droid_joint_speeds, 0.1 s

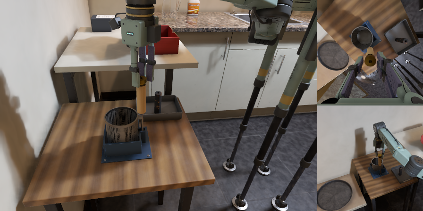R joints -72 113 95 57 -112 -99 -140, 693 429 239, 0 0 -100, -43 -90 0, 36. Torso joints 618. Base. Camera 627 925 479, 3 -83 -55, -100 -6 3

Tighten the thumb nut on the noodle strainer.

[0.01, 0.14, 0.25, 0.02, -0.23, 0.12, -1.42, 0.81, -0.002, 0.000, 0.000, 0.00]
